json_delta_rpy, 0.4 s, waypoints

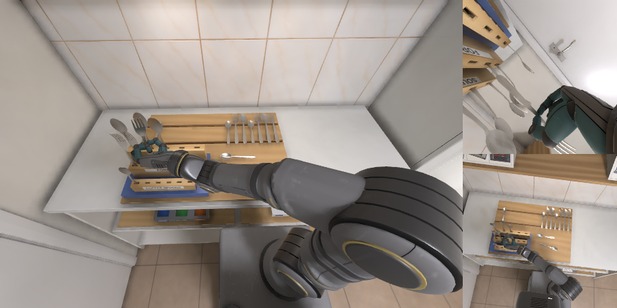R 337 376 231, 87 49 5, -49 87 4, 0, tips 15 30 90, 15 47 92, 6 37 55. Base. Head -2 53. Camera 13 157 595, 60 -2 -80, -3 -100 0

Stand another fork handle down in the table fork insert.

{"arm": {"position": {"x": 0.1, "y": 2.0, "z": -28.0}, "rotation": {"roll": 1.1, "pitch": -7.5, "yaw": 5.7}, "thumb": {"thumb_x": -0.5, "thumb_y": 2.1, "thumb_z": -0.8}, "index": {"index_x": -0.2, "index_y": -1.7, "index_z": -1.4}, "middle": {"middle_x": 0.0, "middle_y": 0.0, "middle_z": -0.1}}, "base": {"forward": 0.0, "left": 0.1, "turn_left": 0.0}}
